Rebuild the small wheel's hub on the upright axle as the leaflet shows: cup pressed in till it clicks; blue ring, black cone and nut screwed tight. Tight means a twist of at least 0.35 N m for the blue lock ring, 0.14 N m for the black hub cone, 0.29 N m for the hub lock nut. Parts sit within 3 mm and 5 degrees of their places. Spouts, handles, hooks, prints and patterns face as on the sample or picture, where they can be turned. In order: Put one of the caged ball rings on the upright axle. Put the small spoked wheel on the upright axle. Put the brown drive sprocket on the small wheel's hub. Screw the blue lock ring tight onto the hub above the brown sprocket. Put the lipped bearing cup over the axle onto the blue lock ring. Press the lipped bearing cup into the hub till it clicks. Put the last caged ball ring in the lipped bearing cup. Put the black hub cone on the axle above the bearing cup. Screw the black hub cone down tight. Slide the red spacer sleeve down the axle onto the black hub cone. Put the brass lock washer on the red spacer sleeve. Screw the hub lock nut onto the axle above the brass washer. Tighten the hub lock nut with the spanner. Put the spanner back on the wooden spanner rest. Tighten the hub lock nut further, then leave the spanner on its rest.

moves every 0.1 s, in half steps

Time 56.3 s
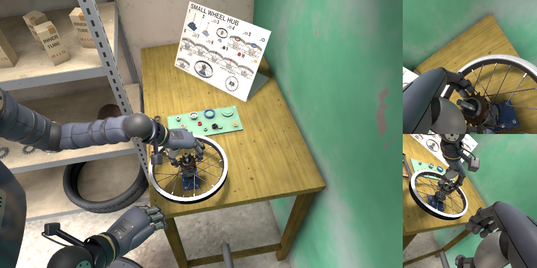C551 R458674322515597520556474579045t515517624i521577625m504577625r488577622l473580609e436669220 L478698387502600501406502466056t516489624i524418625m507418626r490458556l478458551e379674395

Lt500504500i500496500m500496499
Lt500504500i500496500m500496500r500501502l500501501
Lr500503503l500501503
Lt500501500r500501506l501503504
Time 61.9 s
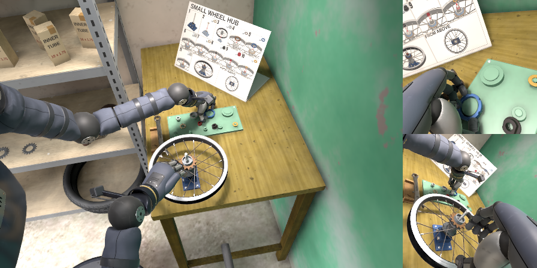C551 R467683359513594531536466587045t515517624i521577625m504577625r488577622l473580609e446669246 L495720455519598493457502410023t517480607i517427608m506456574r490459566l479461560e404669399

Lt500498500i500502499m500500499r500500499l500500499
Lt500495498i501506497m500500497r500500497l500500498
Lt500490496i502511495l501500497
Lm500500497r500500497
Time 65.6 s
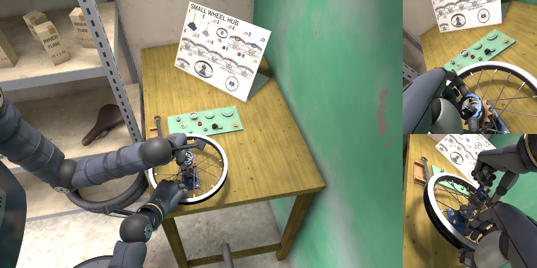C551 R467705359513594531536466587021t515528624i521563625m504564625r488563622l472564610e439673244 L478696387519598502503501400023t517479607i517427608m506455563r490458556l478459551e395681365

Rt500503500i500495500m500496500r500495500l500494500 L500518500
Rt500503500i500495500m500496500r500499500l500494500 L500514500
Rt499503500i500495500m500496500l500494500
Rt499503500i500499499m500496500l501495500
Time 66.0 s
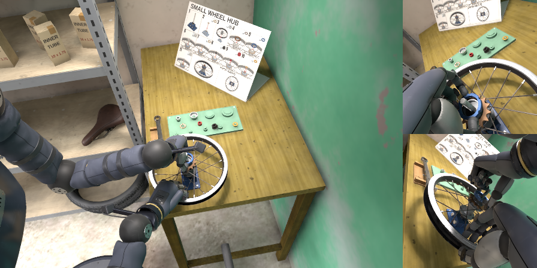C551 R466705359513594531536466587013t515531624i521559626m504560625r488561622l472556610e439672244 L478698387519598502503501400023t517479606i517427608m506455563r490458556l478459551e394681365

Rt500504500i500500499m500501500 L500506500
Rt500504499i500495498m500499499r500498499l500500499
Rt501512496i500490497m500496498r500497499
Rt502519493i499486496m500493498r500496499l500501500 L500498500
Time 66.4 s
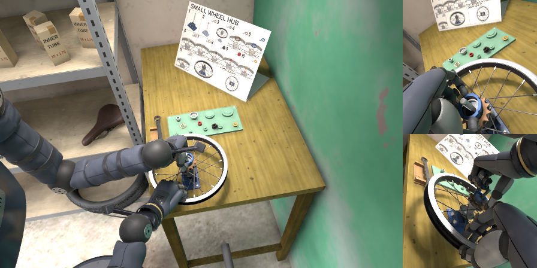C551 R466705359513594531536466587010t515533624i521558625m504559625r487560622l472554609e439673244 L478698387519598501503501400023t517479606i517427608m506455563r490458556l478459551e394681365

Rt502520492i499486495m500493497 L500494498
Rt502520492i499486495l500499500 L501500498502500500500
Rt502521492r501496499 L502508500
L500508500
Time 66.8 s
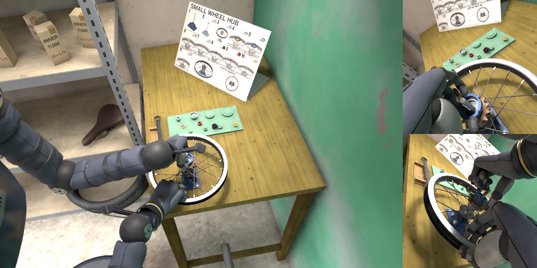C551 R467705359513594531536466587009t515534624i521557626m504558625r488560622l472554609e439673244 L478698387520598502503502400023t517479606i517427608m506455563r490458556l478459551e394681365

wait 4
L500504500
L500502502
hold
L501500498
hold
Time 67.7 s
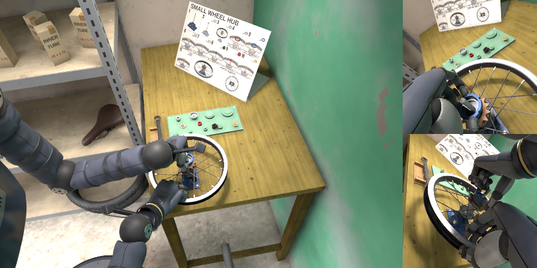C551 R467705359513594531536466587009t515534624i521557626m504558625r488560622l472554609e439673244 L478698387519598502503502400023t517479607i517427608m506455563r490458556l478459551e394681365

L500498500
L496496501
hold
L500502500
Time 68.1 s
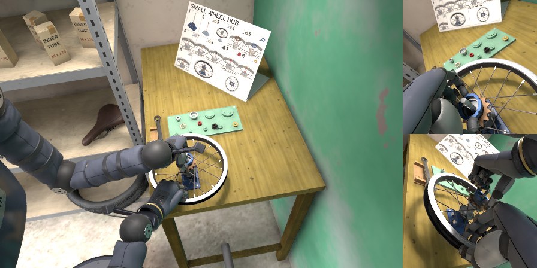C551 R467705359513594531536466587009t515534624i521557626m504558625r488560622l472554609e439673244 L478698387519598502503502400023t516479607i517427608m506455563r490458556l478459551e394681365

L500504500
L500504498
L500506498
L502504500
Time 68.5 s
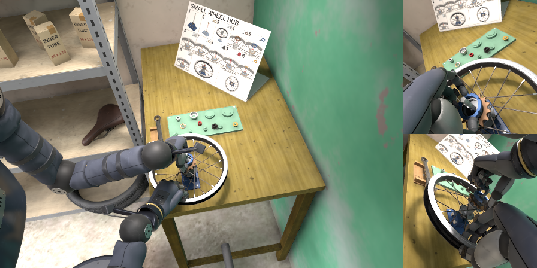C551 R467705359513594531536466587009t515534624i521557626m504558625r488560622l472554609e439672244 L478698387520598502503502400023t517479607i517427608m506455563r490458556l478459551e394681365

hold
L500502500t501487496r500499499
L500500502
L501500504
L503498503
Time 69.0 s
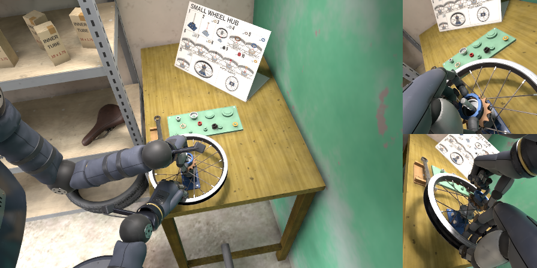C551 R467705359513594531536466587009t515534624i521557626m504558625r488560622l472554609e439673244 L478698388519598502503502400023t517479607i517427608m506455563r490457556l478459551e394681365

L505498503
L502502501
L500504500
L500504498
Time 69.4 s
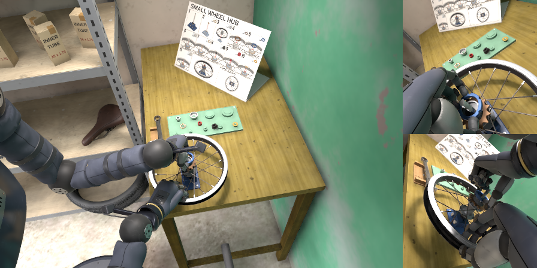C551 R467705359513594531536466587009t515534624i521557626m504558625r488560622l472554609e439673244 L478698388519598502503502400023t517479606i517427608m506455563r490457556l478459551e394681365

L498506499
L500504498
L501500498
L501502496
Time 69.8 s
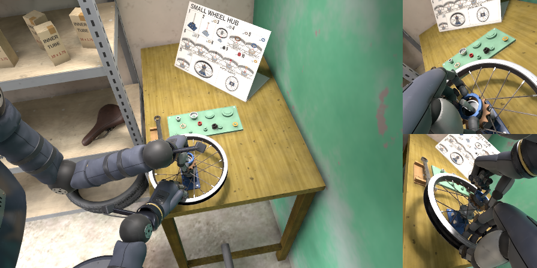C551 R467705359513594531536466587009t515534624i521557626m504558625r488560622l472554609e439673244 L478698388519598502503502400023t517479607i517427608m506455563r490457556l478459551e394681365

L503500495
L503498497
L501500498
L500502500
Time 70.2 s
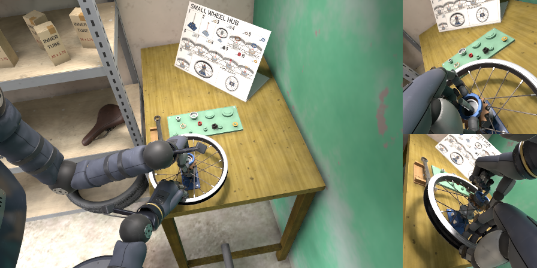C551 R467705359513594531536466587009t515534624i521557626m504558625r488560622l472554609e439673244 L479698387519598502503502400023t517479607i517427608m506455563r490457556l478459551e395681364

Rr500495498 L498504500
hold
L500504502
L500504500
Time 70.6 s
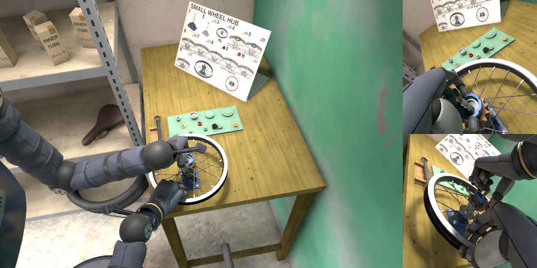C551 R466705359513594531536466587009t515534624i521557626m504558625r488559622l472554609e439672244 L478698387519598502503502400023t517479606i517427608m506455563r490457556l478459551e394681364

L500504500
hold
L500504500
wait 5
L502502500
L502500500
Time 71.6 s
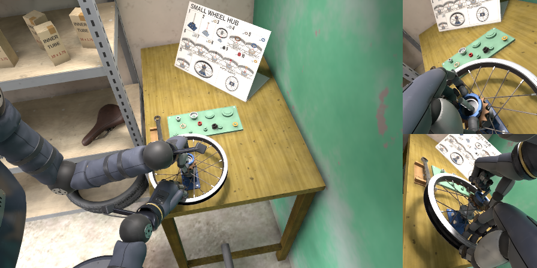C551 R467705359513594531536466587009t515534624i521557626m504558625r488559622l472554609e439672244 L478698387519598502503502400023t517479606i517427608m506455563r490457556l478459551e394681364

L500500498
L499498496
hold
L498500499
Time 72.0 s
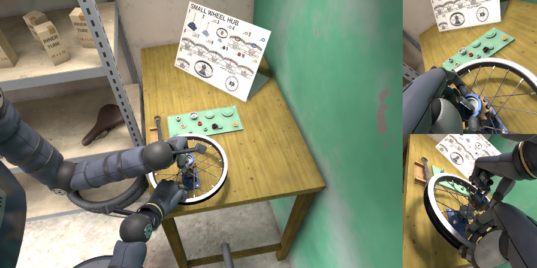C551 R467705359513594531536466587009t515534624i521557626m504558625r488559622l472554609e439673244 L478698387519598502503502400023t517479607i517427608m506455563r490457556l478459551e394681364

L498502500
L500504500
L500504500
L500504500
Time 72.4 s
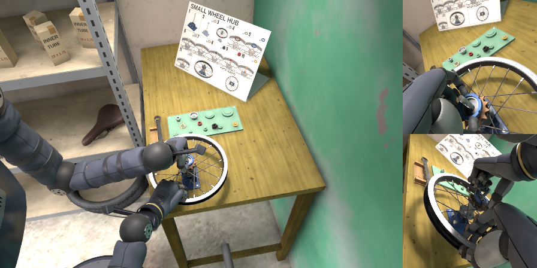C551 R467705359513594531536466587009t515534624i521557626m504558625r488559622l472554609e439672244 L478699387519598502503502400023t517479607i517427608m506455563r490457556l478459551e394681364

L500504500
L500504500502498501500
L500506500
L500506500502500500500
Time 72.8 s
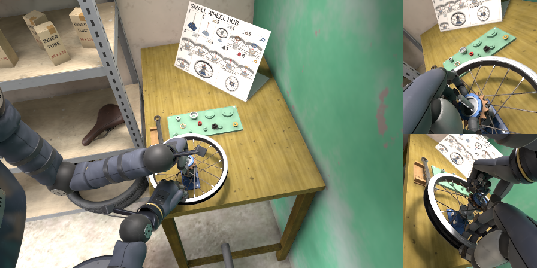C551 R467705359513594531536466587009t515534624i521557626m504558625r488559622l472554609e439672244 L478700387519598504503503400023t517479607i517427608m506455563r490457556l478459551e394681364

L500506500504500499500
L500506500504500501500
L500506500504500501500
hold
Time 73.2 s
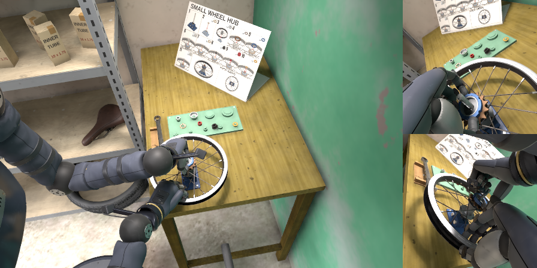C551 R467705359513594531536466587009t515534624i521557626m504558625r488559622l472554609e439672244 L478700387519598507503506400023t517479606i517427608m506455563r490457556l478459551e393681364

L500506500502500500500
hold
R500500500 L500500500
hold
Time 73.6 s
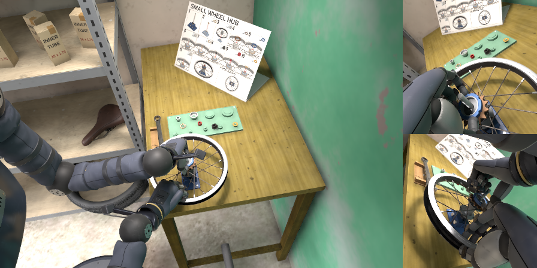C551 R467705359513594531536466587009t515533624i521557626m504558625r488559622l472554609e439672244 L478700387520598507503507400023t517479606i517427608m506455563r490457556l478459551e393681364

hold
hold
hold
L500502502500548500500
L501502504500596500500t501485496i502515494e414496598
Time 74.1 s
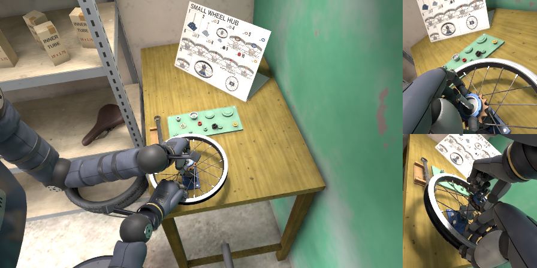C551 R467705359513594532536466587009t515534624i521557626m504558625r488559622l472554609e439672244 L478700387521598502479507402023t517479606i517427608m506455563r490457556l478459551e389682367

R500502500 L497502505500614500500t501484495i503516493
L499502504500616500500e421456646
L501502504500614500500i502516493
L502502501500610500500
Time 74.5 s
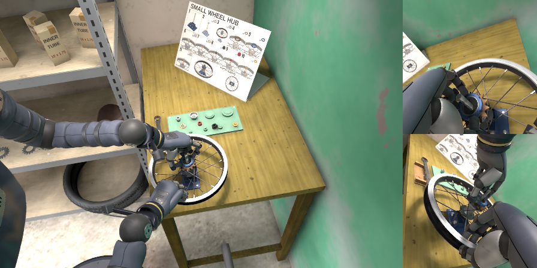C551 R466705359513594531536466587009t515533624i521557626m504558625r488559622l472554609e439672244 L478700387515598486412506452023t518479606i516427608m506455563r490457556l478459551e373673397

L502502501498602499500
L500502502498594499500
L500502502500590498500
L500502502500586500500
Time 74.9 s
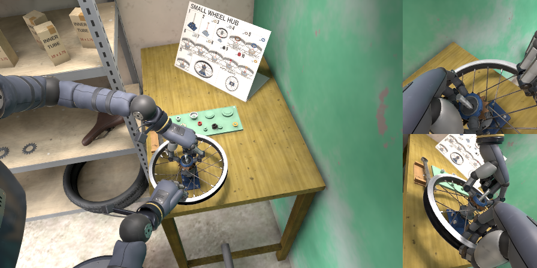C551 R467705359513594531536466587009t515533624i521557625m504558625r488559622l472554609e439672244 L478700387502598480402506521023t518479606i516427608m506455563r490457556l478459551e376652423

L500502502498582500500
L503502503498584500500
L502502501498592499500
L502502501498602499500t498485496i503517493
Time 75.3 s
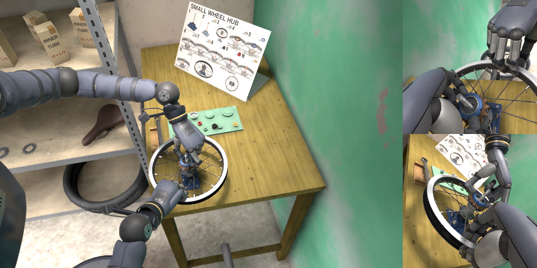C551 R467705359513594531535466587009t515533624i521557626m504558625r488559622l472554609e439672244 L478700387488598483436506577023t519478606i516426608m506455563r490457556l478459551e390648426

L502502500500610498500
L504500499500610498500
L504500499498598500500e608484463
L502500500498578500500
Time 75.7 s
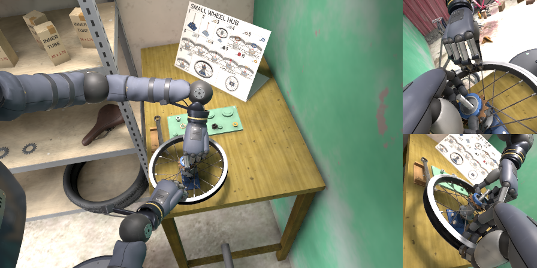C551 R467705359513594531535466587009t515534624i521557626m504558625r488559622l472554609e440673244 L478700387480598495506507600023t518478606i516426608m506455563r490457556l478459551e414647419

L500500502498542500500
hold
L499502504500502500500
hold
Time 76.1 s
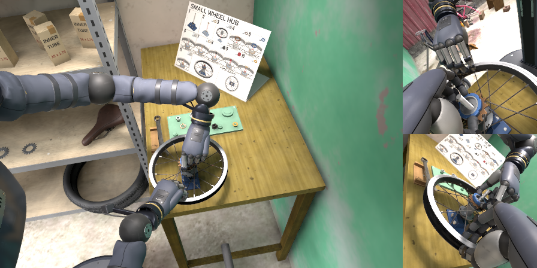C551 R466705359513594531536466587009t515534624i521557626m504558625r488559622l472554609e440673244 L478700387480598497518507598022t517478606i516426609m506455563r490457556l478459551e419646416

L500502502t499490498i502512495
Lt500498499i501503499
L500500502500496500500t500501500i500499500
L500496502500484502500t500503500i500498500
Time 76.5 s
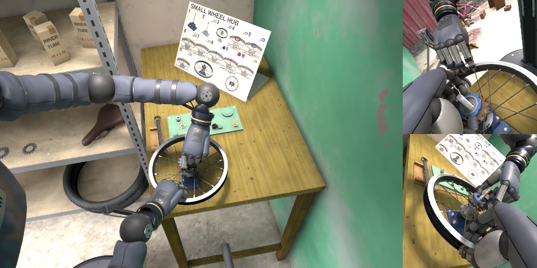C551 R467705359513594531536466587009t515533624i521557626m504558625r488559622l472554609e440673244 L478700387479598497515506599024t517479606i516424609m506455563r490457556l478459551e419646416

L500492502502466501500t498504501i499497500
L498494500505432503500t499504501i499497500
L498498500503402503500m500500501r500500501
L498500500503390503500i500499499m500501505r500501502l501502503
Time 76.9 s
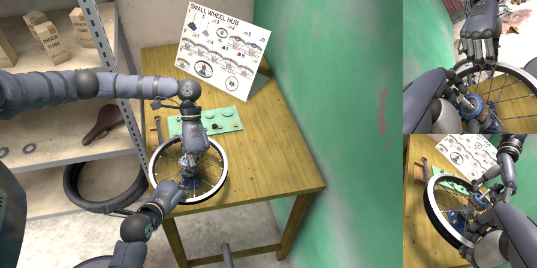C551 R467705359513594531536466587009t515533624i521557626m504558625r488559622l472554609e440673244 L478699387481597488459503591030t516483607i516421609m506455563r490457556l478459551e406647423

L498498500503390503500t500501500i500500499m500500506r500502506l500502505
L500498500500398500500t500501500i500501499m500500506r500501504l500501504e409478533
L500500498498406499500m500500506l500500502e421492514
L500500498498410499500m500501505r500500502l501500502e430522490
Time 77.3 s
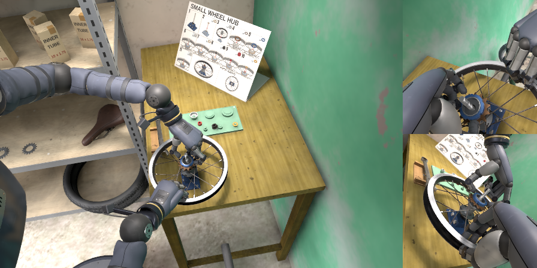C551 R467705359513594531536466587009t515533624i521557626m504558625r488559622l472554609e440672244 L478699387493597478408502538030t516484607i516422608m506456572r490459561l478460556e385645429

L498500499500414500500e443538474
L498500499500414500500r500500502
L500500500500408500500m500500501r500500502l500500502
L500502500502400500500r500500502
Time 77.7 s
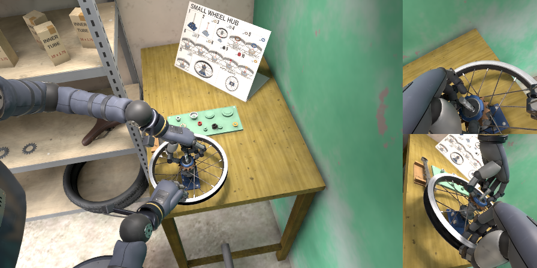C551 R467705359513594531536466587009t515533624i521557626m504558625r488559622l472554609e439672244 L478699387508597478404502472030t516484607i516422608m506457574r490459564l478461558e375656420

L498502500502394501500r500500502l500500502
L498500500500390502500
Rt501521492m501495498 L500502498500388502500r500501501
L499504496502390501500r500501501
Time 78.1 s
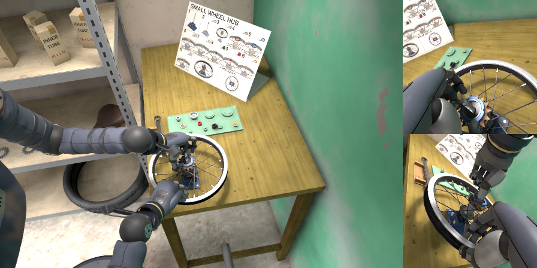C551 R467705359513594531536466587009t515533624i521557626m504558625r488559622l472554609e439672244 L478699388522597491456501410030t516484607i516422608m506457574r490459565l478461560e380675393

L499506494503402503500
L499508494501420504500e568516414
L501506494500454502500e543506455
L501504496500484502500
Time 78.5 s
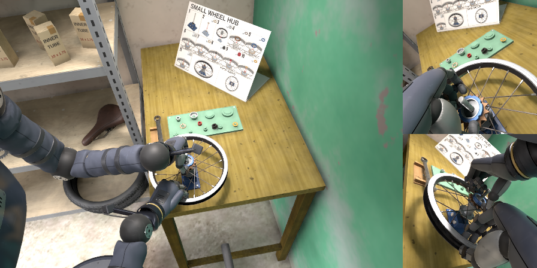C551 R467705359513594531536466587009t515533624i521557626m505558625r488559622l472554609e439672244 L478700387523597502502502400030t516484607i516422608m506457574r490460566l478461560e392680375

hold
hold
Li500504500
L500500500500504500500
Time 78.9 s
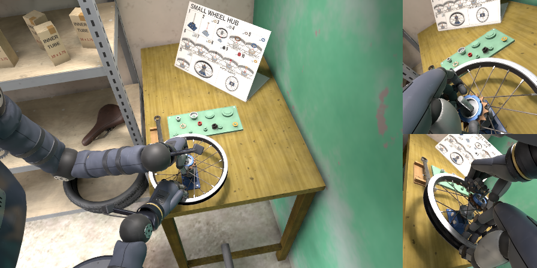C551 R467705359513594531536466587009t515533624i521557626m505558625r488559622l472554609e439673244 L478700387523597502503502400029t516484607i516424608m506457574r490460566l478461560e393680375

L500500500500514500500i501505500
L500500502500528500500i501505500
L501502504500562500500i501505500
L501502504500594500500i501505500e430472605
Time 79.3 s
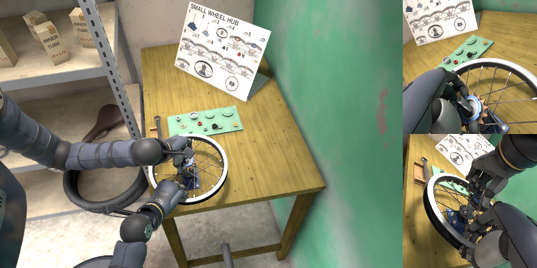C551 R467705359513594531536466587009t515533624i521557626m505558625r488559622l472554609e439673244 L479700387522597495468502405026t516484607i517430608m506457574r490460566l478461560e387679382

L500500502500608500500i500502500
L500498500500606500500t500493499i501505498m500500499r500500499l501500499
L500498500498580499500t500487497i502510495m500500497r500500497l501500497
L500498500498552499500t500483496i502515493e483452568
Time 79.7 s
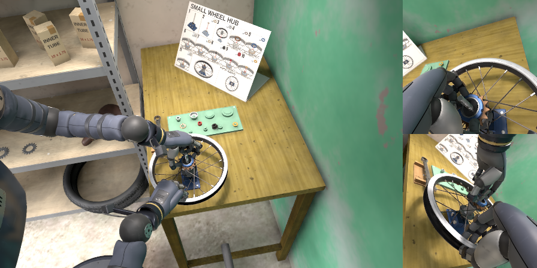C551 R467705359513594531536466587009t515533624i521557626m505558625r488559622l472554609e439673244 L478700387514597482416502446023t517482607i518430608m506457572r490460564l479461558e375668406

L500498500500540500500i502515493m500500497r500500497l501500497
L500498500500538500500t500484495i503517492m500500497r500500497
L500498502498536499500m500500497l500500498
L502498501498540499500i503517493m500500497r500500497l500500498
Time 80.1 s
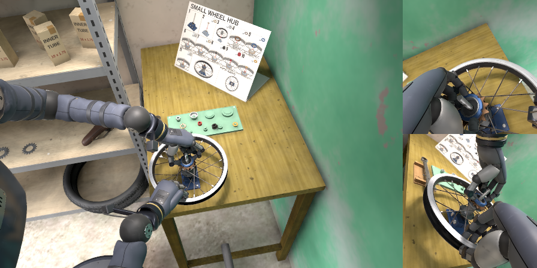C551 R467705359513594531536466587009t515533624i521557626m505558625r488559622l472554609e439673244 L478700387508597479404502472022t517481607i517430608m506457569r490460561l479460555e374660416

L502498500500558500500
L502498500500576500500m500500497r500499497l500499498
L502498500500584500500
L502498501500582498500m500500497l500499498
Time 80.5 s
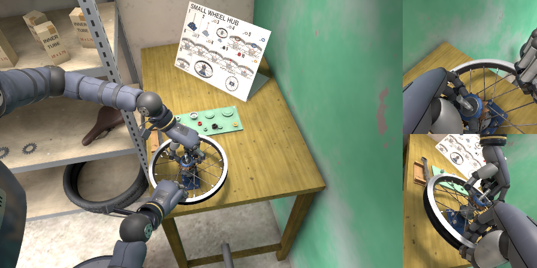C551 R467705359513594531536466587009t515533624i521557625m505558625r488559622l472554609e439673244 L478700386495598479404501527022t517480607i517430608m506457565r490459558l479460553e381647427

L502498501498582499500m500499498r500499499
L502498500498590500500
L502500500498600500500
L501500498498606499500m500499499r499499499l500499499
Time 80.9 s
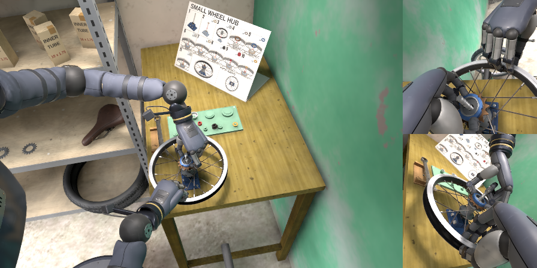C551 R467705359513594531536466587009t515533624i521557626m505558625r488559622l472554609e439673244 L478700386482597486444502583022t517480607i517429608m506456564r490459557l478459552e396646426

L501498498500610498500
L500498498500604500500e606488461
L500498498498590500500
L500498500498560500500
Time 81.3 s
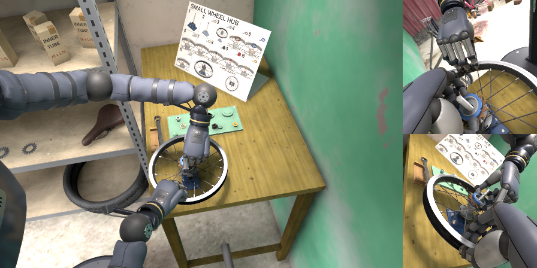C551 R467705359513594531536466587009t515533624i521557626m505558625r488559622l472554609e439672244 L478700386478598501512502599023t517480607i517429609m506455563r490458556l478458551e417645418

L500498502500526500500
L499498502
hold
Lt499487496r500499499
